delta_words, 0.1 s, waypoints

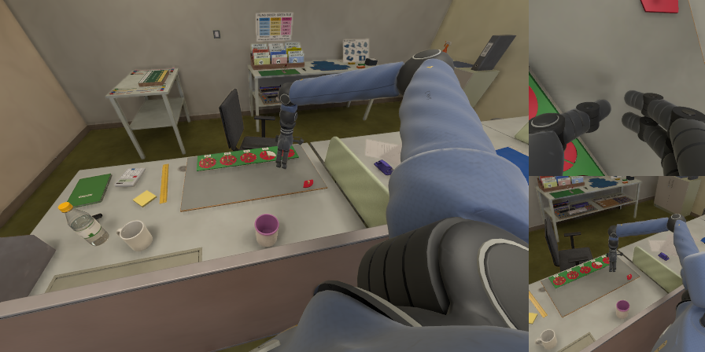R 98 639 810, -3 100 -3, -31 -4 -95, 15, tips 0 -19 176, 15 19 179, -15 18 178. Base. Head -34 42. Camera 716, 0 67 74, 100 0 0

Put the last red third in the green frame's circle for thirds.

R right 58 near 42 tipaway 0 close 1t500501500i500500500m500500500 B500500500 E501500
